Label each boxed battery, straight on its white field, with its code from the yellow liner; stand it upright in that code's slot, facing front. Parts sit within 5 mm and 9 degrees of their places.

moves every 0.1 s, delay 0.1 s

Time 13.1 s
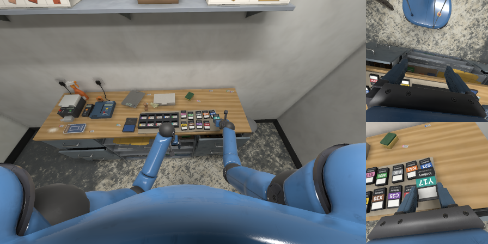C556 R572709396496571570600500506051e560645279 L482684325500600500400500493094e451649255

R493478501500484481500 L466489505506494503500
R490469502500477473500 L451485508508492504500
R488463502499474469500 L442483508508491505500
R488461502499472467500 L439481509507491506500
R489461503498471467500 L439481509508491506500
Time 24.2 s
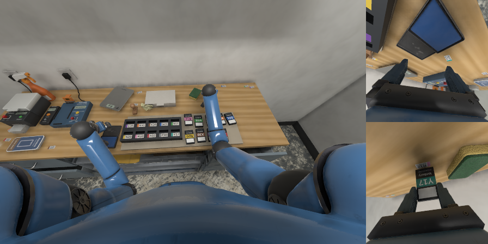C556 R549653417523570568405500532051e547634302 L382652339467582546418500442094e439648258

R499503496
R499503496499499500500
R498503495499494500500
R497503494498489501500
R497503492498483501500
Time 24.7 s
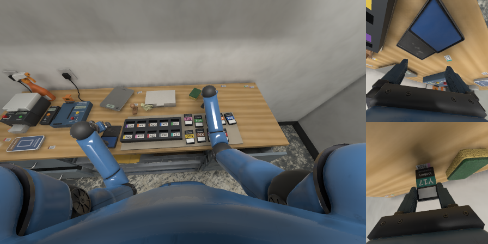C556 R549653416521570569404500529051e548636300 L382652339467582546418500442094e439648258

R498503490499479500500
R498503489499477500500
R499503489499477500500
R500503490499476500500
R501503490499476500500
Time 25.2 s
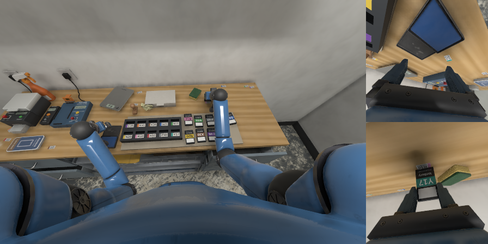C556 R547653411494570571400500491051e554639294 L382652339467582546418500442094e439648258

R502503489498477500500
R502503489498477500500
R503503490499476500500
R504503490499476500500
R505503491499477500500
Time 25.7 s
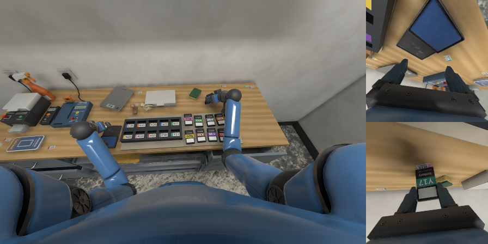C556 R548653406464570562414500449051e560639295 L382652339467582546418500442094e439648258

R506503491499477499500
R506503491499477499500
R507503492499477499500
R508503492499476499500
R509503493499476499500
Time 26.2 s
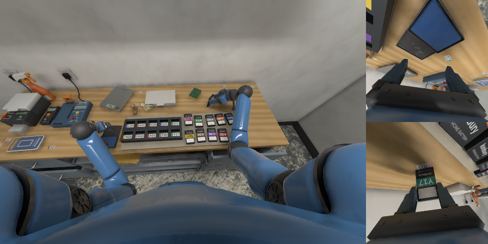C556 R551653401441570541443500418051e567633303 L382652339467582546418500442094e439648258

R510503494499476499500
R511503494499477499500
R515503495499479499500
R519503495500482499500
R523503496500489499500
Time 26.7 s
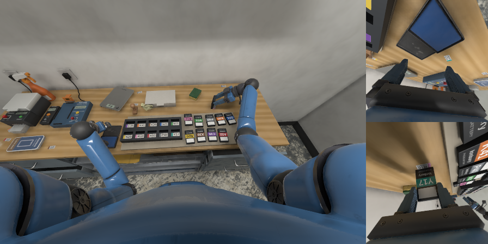C556 R556653399430570512483500401051e574621316 L382652339467582546418500442094e439648258

R527503497499495499500
R528503498 L501499500
R529503498
R529503497
R529503497
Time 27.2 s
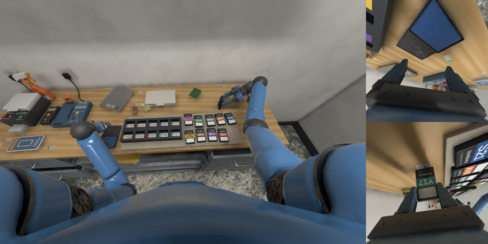C556 R569653397429570504494500400051e582613321 L382652339467582546418500442094e439648258

R528503498
R528503498500502499500
R526503498500508499500
R523503498500514499500
R518503498499518498500
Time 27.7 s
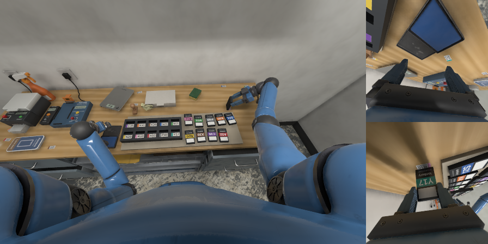C556 R584653396429570508489500401051e589609320 L382652339467582546418500442094e439648258

R514503498499522498500
R511503498499523499500 L500500500
R510503497500523500500
R510503496499523499500
R509503495499523499500
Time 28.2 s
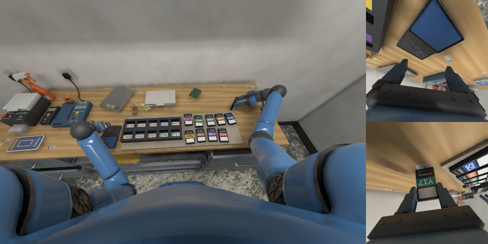C556 R590653396436570532455500410051e587624307 L382652339467582546418500442094e439648258

R508503494499523499500
R508503494499522499500
R507503495499517500500
R505503496499511500500
R503503498499506499500
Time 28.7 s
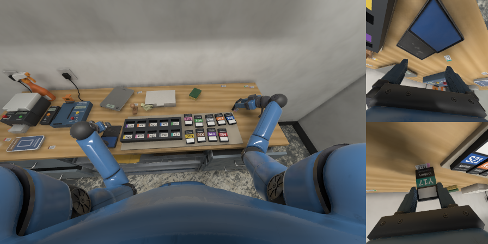C556 R595653393456570556421500438051e581635295 L382652339467582546418500442094e439648258

hold
hold
R501503499499501500500
R502503498499503500500
R505503495499509500500
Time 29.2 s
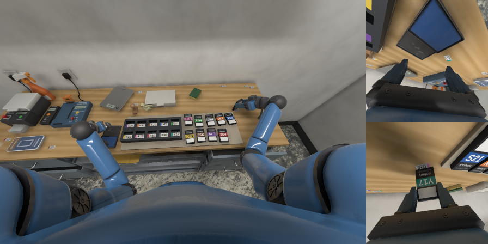C556 R596653392459570559418500443051e580636293 L382652339467582546418500442094e439648258

R507503490499514500500
R509503483498512499500
R511503478498507499500
R512503477499502500500
R511503476499499500500
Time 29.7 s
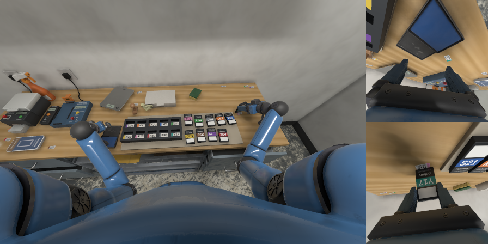C556 R600653385470570565409500458051e576641285 L382652339467582546418500442094e439648258

R512503475
R512503475
R511503476498501500500
R511503477498504500500
R510503481499512500500
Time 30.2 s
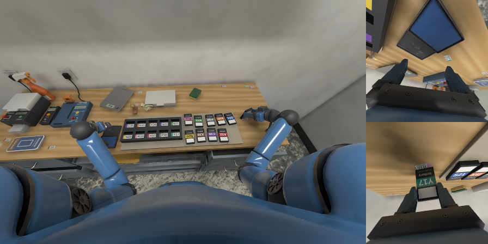C556 R606653372470570565409500458051e576643278 L382652339467582546418500442094e439648258

R508503485499519500500
R506503485498522500500
R505503484498521500500
R503503480498514500500
R502503475
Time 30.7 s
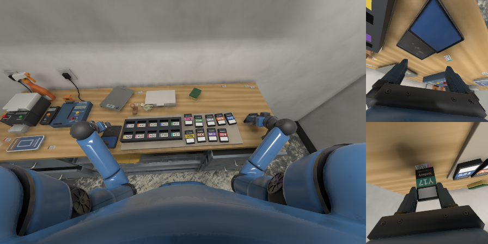C556 R610653365492570571401500488051e568647268 L382652339467582546418500442094e439648258

R502503473
R502503473499499500500
R502503472
R502503472498499500500
R502503473498498500500
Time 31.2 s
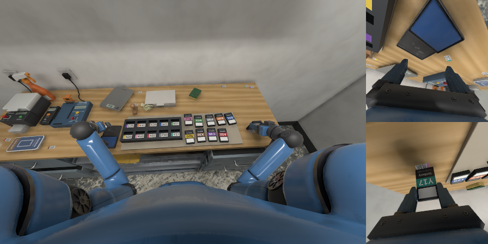C556 R611653349495570572400500492051e562649259 L382652339467582546418500442094e439648258

R502503473
R503503473
R502503475
R501503481
R501503487
